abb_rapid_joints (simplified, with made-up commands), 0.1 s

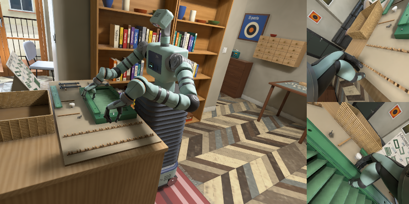R joints 44 24 -42 100 44 -105 88, 527 -74 63, 4 -2 -100, 100 -2 4, 35, tips 12 14 104, 20 61 105, 5 62 106. L joints 27 62 -3 97 93 -87 21, 521 401 162, -1 0 -100, -94 34 1, 12, tips 12 -27 104, 20 -51 105, 6 -52 105. Torso joints 256. Base. Camera 771 1096 600, -50 -77 -40, -86 49 13
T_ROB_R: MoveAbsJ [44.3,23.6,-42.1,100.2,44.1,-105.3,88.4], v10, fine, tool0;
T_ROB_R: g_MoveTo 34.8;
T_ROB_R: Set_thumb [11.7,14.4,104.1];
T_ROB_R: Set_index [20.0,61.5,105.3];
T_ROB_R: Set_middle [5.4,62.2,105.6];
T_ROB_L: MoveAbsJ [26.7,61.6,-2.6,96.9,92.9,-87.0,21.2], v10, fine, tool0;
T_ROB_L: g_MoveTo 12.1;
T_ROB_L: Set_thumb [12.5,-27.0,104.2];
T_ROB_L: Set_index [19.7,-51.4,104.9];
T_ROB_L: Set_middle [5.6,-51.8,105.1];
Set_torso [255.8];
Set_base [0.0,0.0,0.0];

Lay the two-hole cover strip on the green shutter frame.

T_ROB_R: MoveAbsJ [44.2,23.6,-42.4,99.7,43.6,-104.5,88.2], v30, fine, tool0;
T_ROB_R: g_MoveTo 19.9;
T_ROB_R: Set_thumb [14.4,32.5,100.7];
T_ROB_R: Set_index [18.9,51.3,103.2];
T_ROB_R: Set_middle [5.1,54.6,103.6];
T_ROB_L: MoveAbsJ [26.8,61.6,-2.6,96.8,92.9,-87.0,21.1], v10, fine, tool0;
T_ROB_L: g_MoveTo 11.6;
T_ROB_L: Set_thumb [12.6,-27.3,104.2];
T_ROB_L: Set_index [19.8,-51.5,104.9];
T_ROB_L: Set_middle [5.5,-51.8,105.2];
Set_base [0.0,0.1,0.0];
